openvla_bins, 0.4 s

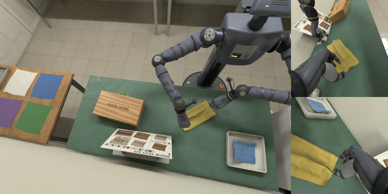R 279 181 1065, 12 26 96, 35 89 -29, 18, tips 15 24 125, 15 69 125, 6 43 75, -10 40 66, -21 39 59. L 503 51 1084, 10 35 93, 94 -34 3, 17, tips 15 -24 124, 15 -70 125, 7 -43 74, -10 -40 66, -21 -39 60. Base. Camera 1960, -10 -35 -93

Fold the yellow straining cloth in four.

128 128 125 130 128 130 47 128 128 128 128 128 128 128 128 128 128 128 128 128 128 128 129 127 126 127 122 113 47 128 128 128 128 128 128 128 128 128 128 128 128 128 128 128 128 128 128
